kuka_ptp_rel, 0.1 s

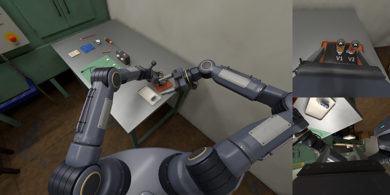R joints 59 56 73 102 -16 53 -78, 457 -115 215, 1 86 -50, -100 1 0, 77. L joints -17 81 -4 53 57 27 83, 682 -146 38, 36 -69 -62, -89 -46 0, 110. Torso joints 515. Camera 45 -6 736, 56 -3 -83, -6 -100 0

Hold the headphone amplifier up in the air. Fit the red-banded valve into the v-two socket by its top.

L: PTP_REL {A1 0.42, A2 -2.17, A3 0.41, A4 2.58, A5 0.14, A6 -0.23, A7 -0.85}
